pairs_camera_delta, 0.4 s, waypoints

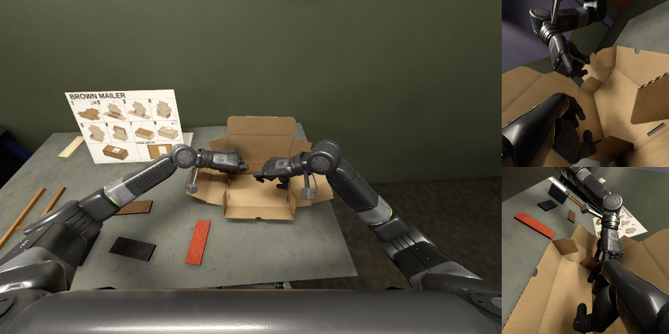R 68 63 588, -7 55 84, -95 -29 12, 26, tips 16 19 107, 16 76 108, 6 43 74, -10 40 66, -21 39 60. L -52 13 661, 28 25 93, -96 14 26, 10, tips 18 -29 107, 18 -65 108, 6 -43 74, -10 -40 66, -21 -40 60. Base. Head 0 52. Camera 617, 0 -60 -80

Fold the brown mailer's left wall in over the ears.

R: position x=+49 y=+13 z=-30 rotation rx=+9.1 ry=-15.8 rz=-2.0 grip=-1 thumb thumb_x=+0 thumb_y=+0 thumb_z=+0 index index_x=+0 index_y=-1 index_z=-1 middle middle_x=+0 middle_y=+0 middle_z=+0 ring ring_x=+0 ring_y=+0 ring_z=+0 little little_x=+0 little_y=+0 little_z=+0 | L: position x=+0 y=+7 z=+11 rotation rx=-0.4 ry=+1.0 rz=-0.2 grip=+7 thumb thumb_x=+1 thumb_y=+7 thumb_z=+2 index index_x=+0 index_y=+0 index_z=+0 middle middle_x=+0 middle_y=+0 middle_z=+0 ring ring_x=+0 ring_y=+0 ring_z=+0 little little_x=+0 little_y=+0 little_z=+1 | base forward=+0 left=+0 turn_left=+0.0 | head pan=-0.2 tilt=-0.1
